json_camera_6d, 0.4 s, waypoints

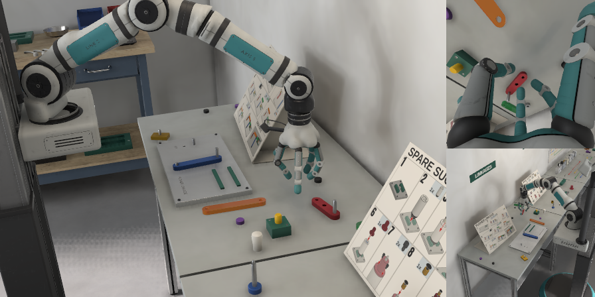R 204 65 1508, 6 90 43, 99 -12 11, 42, tips 0 -29 146, 112 -36 130, 17 23 146, -16 23 146, -112 -36 130. Base. Camera 803, -7 -90 -42
{"arm": {"position": [0.204, 0.065, 1.508], "rotation": [-0.150, -0.413, 0.898, 0.987, -0.119, 0.110], "gripper": 0.042, "thumb": [0.000, -0.029, 0.146], "index": [0.112, -0.036, 0.130], "middle": [0.017, 0.023, 0.146], "ring": [-0.016, 0.023, 0.146], "little": [-0.112, -0.036, 0.130]}, "base": [0.000, 0.000, 0.000]}

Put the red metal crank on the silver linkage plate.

{"arm": {"position": [0.270, 0.098, 1.463], "rotation": [-0.446, -0.350, 0.823, 0.892, -0.250, 0.377], "gripper": 0.041, "thumb": [0.000, -0.029, 0.146], "index": [0.113, -0.037, 0.128], "middle": [0.017, 0.023, 0.146], "ring": [-0.016, 0.022, 0.146], "little": [-0.113, -0.036, 0.129]}, "base": [0.000, 0.000, 0.000]}
